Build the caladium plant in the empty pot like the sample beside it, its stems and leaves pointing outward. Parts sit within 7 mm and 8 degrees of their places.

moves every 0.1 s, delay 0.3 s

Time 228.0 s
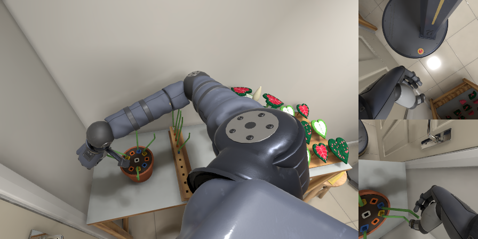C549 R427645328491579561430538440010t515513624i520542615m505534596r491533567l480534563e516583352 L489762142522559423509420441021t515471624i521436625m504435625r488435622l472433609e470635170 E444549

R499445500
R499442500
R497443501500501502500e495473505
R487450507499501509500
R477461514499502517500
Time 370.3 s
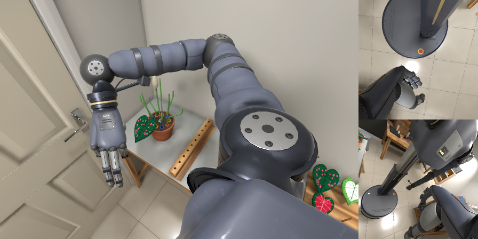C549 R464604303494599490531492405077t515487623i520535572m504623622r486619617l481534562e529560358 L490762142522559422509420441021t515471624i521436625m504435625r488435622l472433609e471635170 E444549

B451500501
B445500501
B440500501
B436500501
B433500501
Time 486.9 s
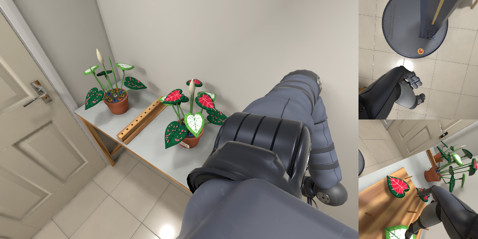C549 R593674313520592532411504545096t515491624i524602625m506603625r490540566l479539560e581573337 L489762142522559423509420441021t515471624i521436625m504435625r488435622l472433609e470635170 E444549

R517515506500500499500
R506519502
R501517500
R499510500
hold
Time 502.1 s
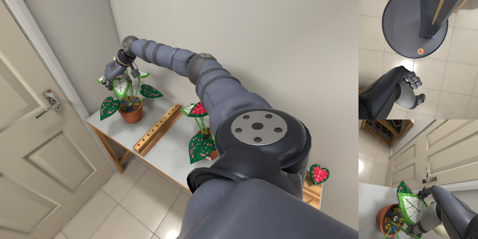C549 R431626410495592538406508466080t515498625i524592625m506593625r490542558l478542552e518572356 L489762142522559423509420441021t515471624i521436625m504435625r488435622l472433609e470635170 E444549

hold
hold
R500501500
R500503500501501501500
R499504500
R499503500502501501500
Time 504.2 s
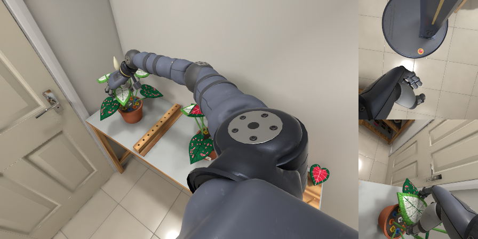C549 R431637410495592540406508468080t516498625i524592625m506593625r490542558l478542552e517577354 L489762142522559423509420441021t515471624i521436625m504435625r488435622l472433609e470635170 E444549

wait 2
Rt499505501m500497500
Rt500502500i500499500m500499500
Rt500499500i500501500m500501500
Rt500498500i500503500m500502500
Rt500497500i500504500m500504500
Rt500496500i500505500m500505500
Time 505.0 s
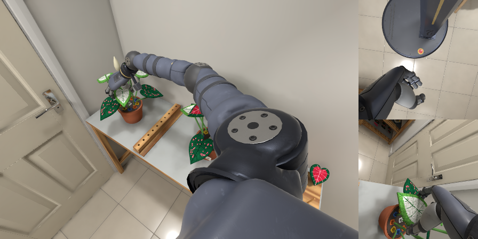C549 R431639410495592540406508468080t515497625i524592625m506593625r490542558l478542552e516578354 L489762142522559423509420441021t515471624i521436625m504435625r488435622l472433609e470635170 E444549

Rt500494499i500510500m500510500r500500502l500500502
Rt500496499l500498505
Rr500499506l500499504
hold
Rr500499505l500500502
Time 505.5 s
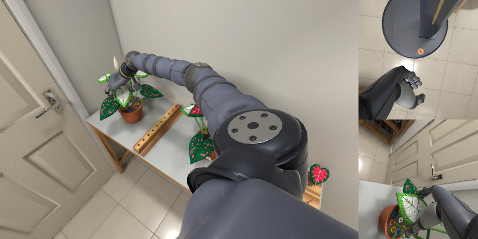C549 R431639410495592540406508468090t515493624i524598625m506598625r490542558l478542552e516578354 L489762142522559423509420441021t515471624i521436625m504435625r488435622l472433609e470635170 E444549

Rr500500502
Rr500500502
Rl500500501
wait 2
R500493497l501499501
R501485494
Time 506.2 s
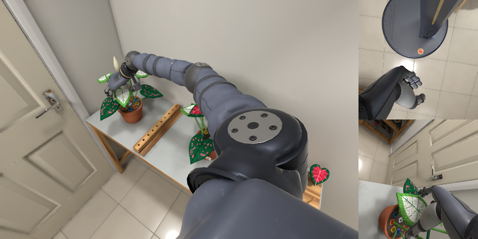C549 R431639410495592540406508468096t515489624i524605624m506605625r490541566l478540558e516578354 L489762142522559423509420441021t515471624i521436625m504435625r488435622l472433609e470635170 E444549

R501475494
R501467494
R499460493499498501500e508481505
R498459489498496501500 Le500500500
R503471473495491501500
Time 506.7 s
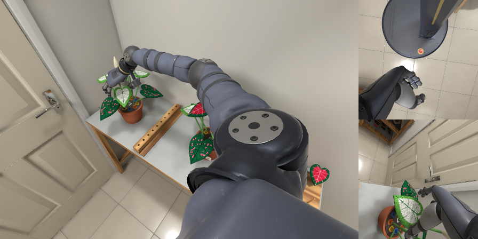C549 R431631408494592540406508468096t515489624i524605624m506605625r490541566l479539559e520575355 L489762142522559423509420441021t515471624i521436625m504435625r488435622l472433609e470635170 E444549

R511484457494487501500
R519484452494487500500
R523476455494488500500
R522472459494489500500
R519474464495490500500
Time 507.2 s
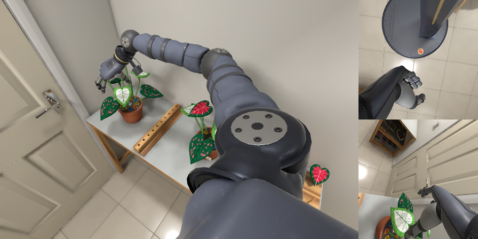C549 R433616396488593534410505456096t515489624i524605624m506605625r490541566l479539559e529569357 L490762142522559423509420441021t515471624i521436625m504435625r488435622l472433609e471635170 E444549

R513483473495491500500
R508492482496493499500
R503498492497496499500
R501500498
hold
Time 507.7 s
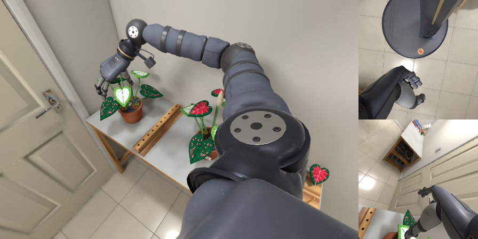C548 R443603374482596522422500438096t515489624i524605624m506605625r490541566l479539559e542565357 L489762142522559423509420441021t515471624i521436625m504435625r488435622l472433609e470635171 E444549

hold
B499500500
B493500500
B481500500
B467500501
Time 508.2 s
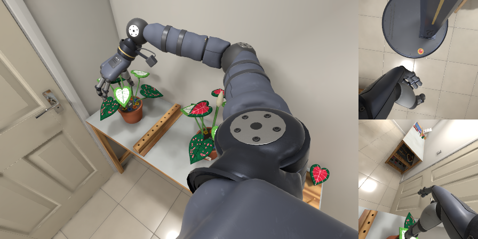C549 R444603373483597520423499436096t515489624i524605624m506605625r490541566l479539559e543565357 L489762142522559423509420441021t515471624i521436625m504435625r488435622l472433609e470635170 E444549

B455500501
B446500501
B440500501
B439500501
B441500501
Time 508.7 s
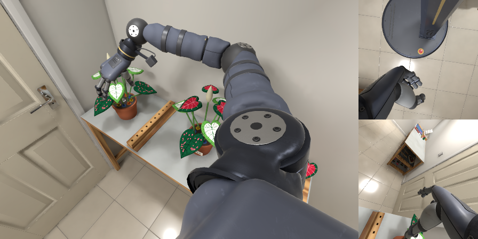C549 R444603373483597519423499436096t515489624i524605624m506605625r490541566l479539559e541565358 L490762142522559422509420441021t515471624i521436625m504435625r488435622l472433609e468635171 E444549

R498501501 B446500501
B454500501
B466500501
B479500500
B492500500
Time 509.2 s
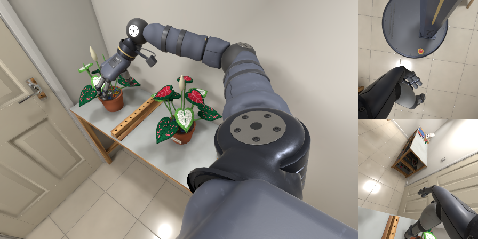C548 R444603373482596520423499436096t515489624i524605624m506605625r490541566l479539559e540565358 L489762142522559423509420441021t515471624i521436625m504435625r488435622l472433609e467635172 E444549

hold
hold
hold
hold
R504499497500499500500i500499501
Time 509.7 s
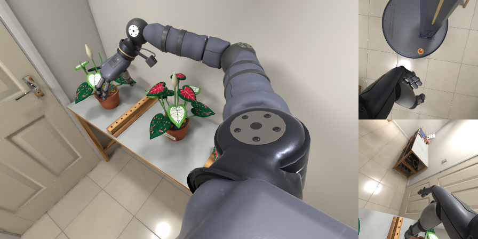C549 R444603373483596520423499436096t515489624i524605624m506605625r490541566l479539559e543565356 L490762142522559423509420441021t515471624i521436625m504435625r488435622l472433609e471635170 E444549

R507506496499495499500t500504501i500492501m500495500
R511515493498490498500
R521523486497484496500t500506501m500495500
R531527479496480494500t500502500i500501500m500499500
R536530473496478494500t500510502i500496501m500495500r500500499l500500499
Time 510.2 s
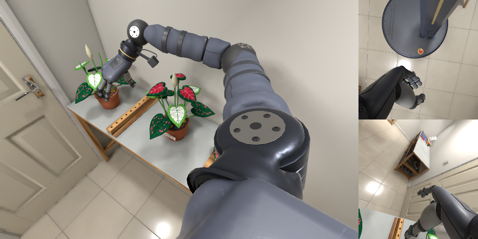C548 R446605372483597518427499432095t515491624i524600626m506602625r490541566l479539559e543565357 L489762142522559423509420441021t515471624i521436625m504435625r488435622l472433609e470635171 E444549

R536531470497478493500t500501500i499500500m500498500r500499500l500500501
R534533470497478493500t500507501i499495500m500496500r500500499l500500499
R532534471497478493500t500516501i499492501m500492500r500500497l500500498
R531535470498479493500t499500500i500499500m500498500r499500500l501500500
R532534470499479493500t500493498i501505499m500503500r500500501l500500501
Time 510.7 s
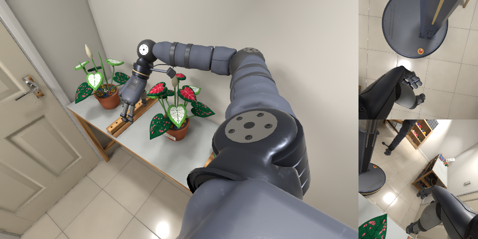C548 R463621358489599507457501410082t515499626i523595626m506597625r490540566l479539559e549567355 L489762142522559423509420441021t515471624i521436625m504435625r488435622l472433609e470635170 E444549

R533534470500479493500i501507499r500500502e502503499
R534533471500479493500l500500501
R534532471500479494500
R536533472501478494500t500499500
R538531473501478494500
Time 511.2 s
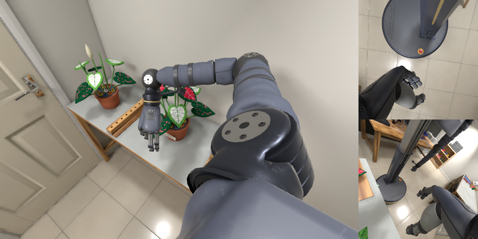C549 R481640342500600502497502400084t515498624i524597625m506597625r490540566l478539559e552570353 L489762142522559423509420441021t515471624i521436625m504435625r488435622l472433609e470635170 E444549

R541529474501479494500
R543527476502480495500 L500500500
R546524478503480496500
R548521481503480496500
R550518483502481496500
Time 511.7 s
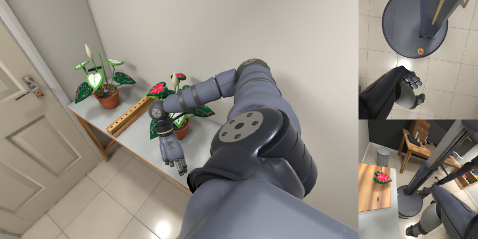C549 R503657327509599506537502407086t515496624i524597625m506597625r490540566l479539560e554574352 L489762142522559423509420441021t515471624i521436625m504435625r488435622l472433609e470635170 E444549

R552514486502482497500
R554511489502483497500
R556507492502484497500
R556505495502486498500
R554503498501490499500
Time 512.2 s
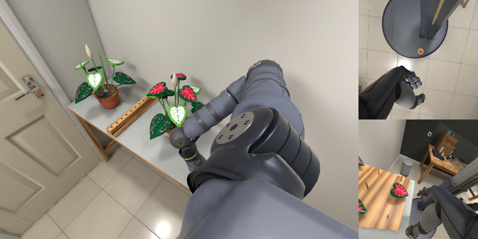C549 R530667319512598515568503427086t515496624i524597625m506597625r490540566l479539560e562573349 L489762142522559423509420441021t515471624i521436625m504435625r488435622l472433609e470635170 E444549

R549504499500495500500
R533510500500498500500
R516517501
R505520501
R500517501
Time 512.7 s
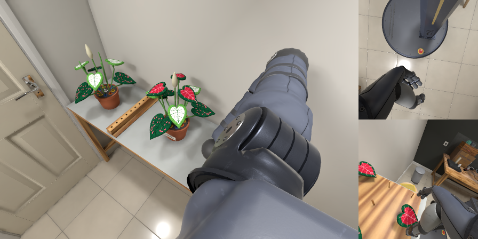C548 R559670317510597520581503441086t515496624i524597625m506597625r490540566l479539560e571563346 L489762142522559423509420441021t515471624i521436625m504435625r488435622l472433609e470635170 E444549

R499510500
hold
hold
hold
R497505501500501500500
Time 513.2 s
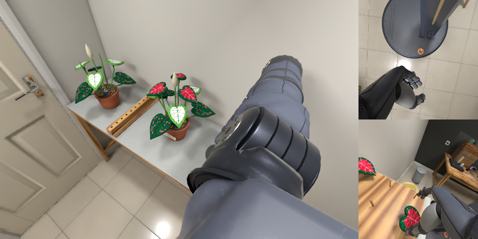C549 R561678317510597520581503441086t515496624i524597625m506597625r490540566l479539560e570568346 L489762142522559423509420441021t515471624i521436625m504435625r488435622l472433609e470635170 E444549

R494511502
R492514503500501499500
R492515504500502499500e489514502
R494514503
R496513502
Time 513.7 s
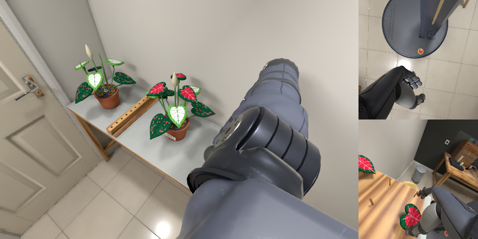C549 R560681318511597520580503441086t515496624i524597625m506597625r490540566l479539560e569570346 L489762142522559423509420441021t515471624i521436625m504435625r488435622l472433609e470635170 E444549

R499511501
R500510501
R500508500
R500506500
R501503501
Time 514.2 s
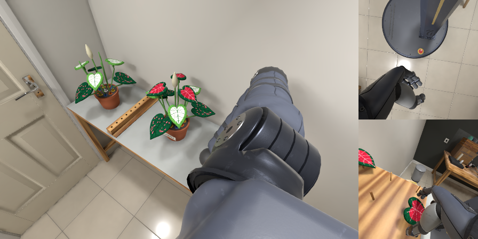C549 R557688319512597519579502439086t515496624i524597625m506597625r490540566l479539560e565577347 L489762142522559423509420441021t515471624i521436625m504435625r488435622l472433609e470635171 E444549

hold
R500500500
hold
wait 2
R499500500
hold
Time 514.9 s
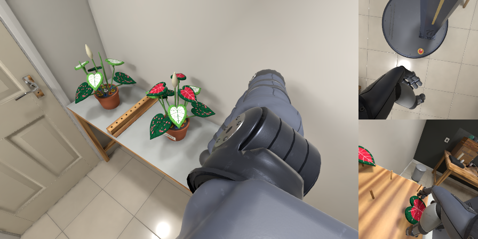C549 R557691319512597519579503439086t515496624i524597625m506597625r490540566l479539560e564579346 L489762142522559423509420441021t515471624i521436625m504435625r488435622l472433609e470635171 E444549

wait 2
Rt500506500i500495500m500495500
hold
Ri500495500m500495500
Rt500505500i500495500m500495500
Rt500505500i500495500m500495500
Rt500505500i500495500m500495500
Rt500501500i500499500m501500500
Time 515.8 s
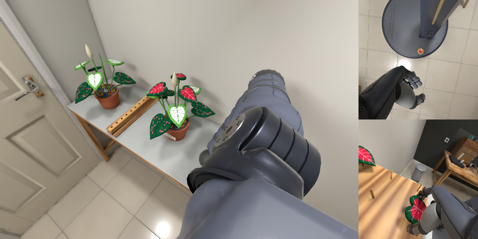C549 R557691319512597519579503439075t515502624i524592625m506592625r490540566l479539560e564579346 L489762142522559423509420441021t515471624i521436625m504435625r488435622l472433609e470635171 E444549

Rt500505500i500498500m500498499r500500499l500500499
Rt500508500i500497500m500497499r500500497l500500497
Rl501500497
Rt500508500i499495500m500495500r500500497
Rr500500497l501501498
Rl500500498
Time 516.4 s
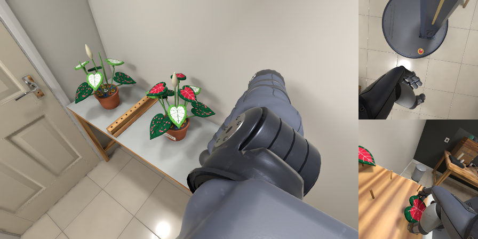C549 R557691319512597519579502439069t515505624i524589625m506590625r490540565l479539558e564579346 L489762142522559423509420441021t515471624i521436625m504435625r488435622l472433609e470635171 E444549

Rr500500497l500500498
Rr500500497l500500498
R499497500
R499492500
R500487500r499501499l500501499
R500485500
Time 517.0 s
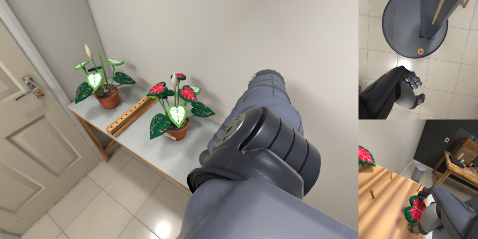C549 R557691319512597519579502439068t515506624i524589625m506589625r490540559l479540554e564579346 L489762142522559423509420441021t515471624i521436625m504435625r488435622l472433609e470635171 E444549

R500482500
R500476500t501508500r500502499l500501499
R495472499500502500500
R486471498500504500500
R471476498501510499500
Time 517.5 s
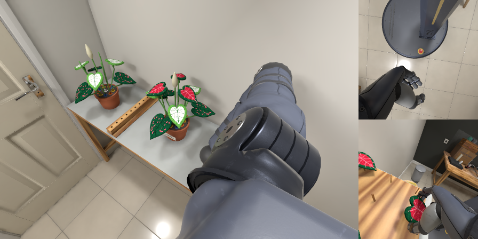C549 R557683319512597519579503439068t515506624i524589625m506589625r490541558l478541553e567573347 L489762142522559423509420441021t515471624i521436625m504435625r488435622l472433609e470635171 E444549

R455487498502520499500
R445493501502527499500
R442493505502528498500
R443489508502528498500
R445485511502528499500
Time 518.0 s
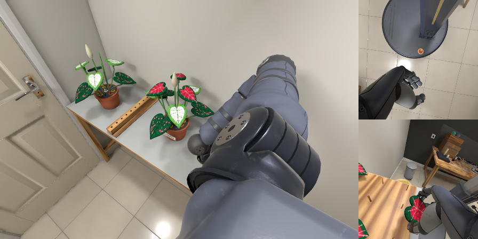C548 R542671319516597518564503423068t516506624i524589625m506589625r490543557l478542552e567568348 L489762142522559423509420441021t515471624i521436625m504435625r488435622l472433609e470635171 E444549

R448481514502528499500
R449479516501527499500
R451476519501527499500e486499506
R453474521500527499500e487496506
R456472523500526499500
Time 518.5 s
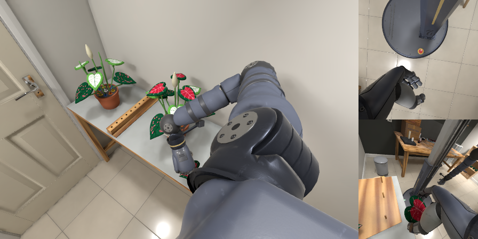C549 R512663324527596509516505401068t516506624i524589625m506589625r490543557l478542552e558575351 L489762142522559423509420441021t515471624i521436625m504435625r488435622l472433609e470635171 E444549

R458470524500526499500 Le502500503
R460468525500526499500
R461467526500525500500
R463466527500525500500
R465464528499525501500
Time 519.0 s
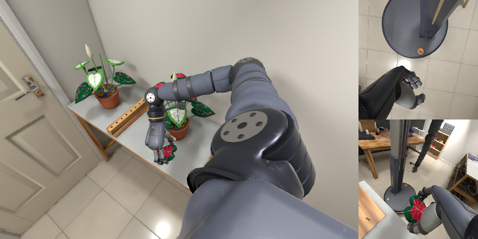C549 R488647335531595494466505406068t516506624i524589625m506589625r490543557l478542552e551574353 L489762142522559423509420441021t515471624i521436625m504435625r488435622l472433609e470635170 E444549

R467463529499525501500
R468463529500524501500
R470463529500524501500
R471462530500524501500t499508500i500496500m500496500
R473462530500521502500e490489504
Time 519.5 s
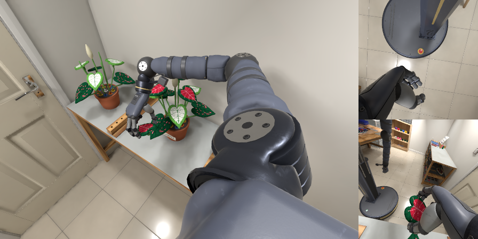C549 R468628350524595479427503432068t516506624i524589625m506589625r490543557l478542552e546571355 L489762142522559423509420441021t515471624i521436625m504435625r488435622l472433609e470635170 E444549

R476463528500517502500
R481468522500512502500
R487476514
R494486507
R498495502501500500500
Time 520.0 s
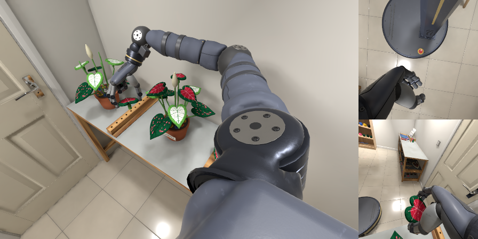C549 R453607365511595471406501465068t515506624i524589625m506589625r490543557l478542552e541566357 L489762142522559423509420441021t515471624i521436625m504435625r488435622l472433609e470635170 E444549

hold
hold
Rt501508501
R500500500
B502500500
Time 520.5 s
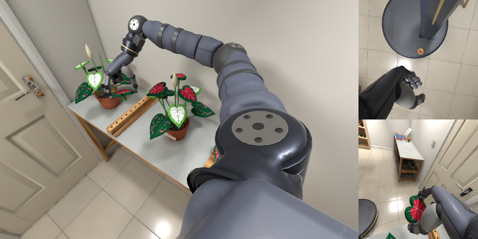C549 R450602368510595472406500467068t514506624i524589625m506589625r490543557l478542552e537565357 L489762142522559423509420441021t515471624i521436625m504435625r488435622l472433609e470635170 E444549

B508500500
B517500500
B526500500
B534500500
B541500500
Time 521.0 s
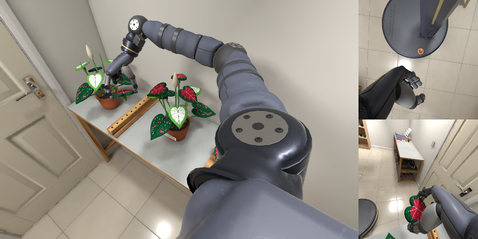C548 R450602368510596472406500467068t515506625i524589625m506589625r490543557l478542552e537565358 L489762142522560423509420441021t515471624i521436625m504435625r488435622l472433609e470635171 E444549

B548500500
B554500500
B559500499
B564500499
B567500499
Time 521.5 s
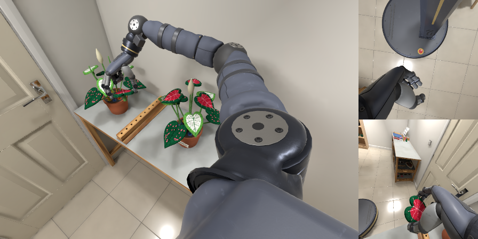C548 R450602368510595472406500467068t515506625i524589625m506589625r490543557l478542552e539565356 L489762142522559423509420441021t515471624i521436625m504435625r488435622l472433609e472635169 E444549

B569500499
B570500499
Rt502508500 B570500500
B568500500
B566500500
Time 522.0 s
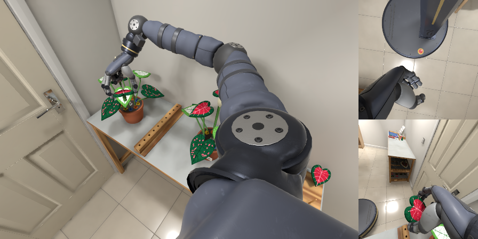C549 R450602368510595472406500467068t515506625i524589625m506589625r490543557l478542552e540565355 L489762142522559423509420441021t515471624i521436625m504435625r488435622l472433609e474635168 E444549

B562500499
B558500499
Rt499508500 B552500499
B546500500
B539500500
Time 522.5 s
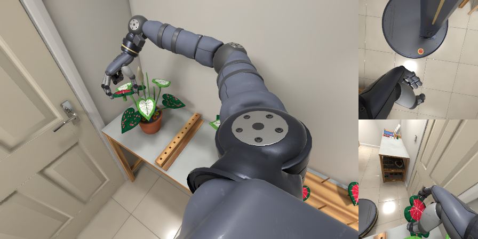C549 R451602368510595472406500467068t516506625i524589625m506589625r490543557l478542552e540565355 L490762142522559423509420441021t515471624i521436625m504435625r488435622l472433609e473635168 E444549

B531500500
B523500500
B514500500
hold
hold
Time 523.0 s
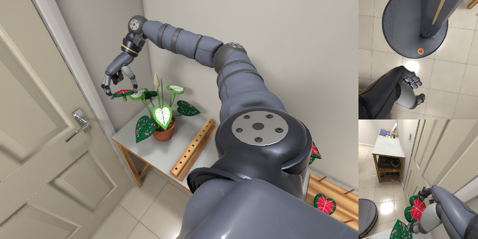C549 R451602368510595472406500467068t515506625i524589625m506589625r490543557l478542552e539565356 L490762142522559422509420441021t515471624i521436625m504435625r488435622l472433609e472635169 E444549

hold
hold
hold
hold
R506496508501504500500
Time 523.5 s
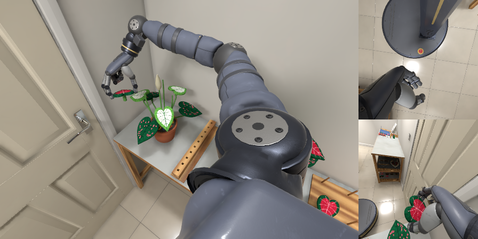C548 R450602368510595472406500467068t515506625i524589625m506589625r490543557l478542552e537565358 L489762142522559423509420441021t515471624i521436625m504435625r488435622l472433609e470635171 E444549

R515491517502509500500
R524489530503512499500
R530490540504514499500
R531491547504514499500
R530492550503514498500
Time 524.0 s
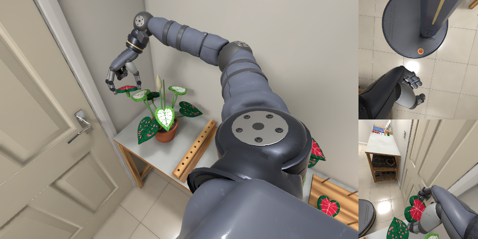C549 R453600372508596473404501473068t515506625i524589625m506589625r490543557l478542552e541564357 L490762142522559423509420441021t515471624i521436625m504435625r488435622l472433609e471635170 E444549

R529492550503514498500
R529493550504514498500
R529494550504514498500e494492502
R528498547503513498500e489492503
R520508535502508499500
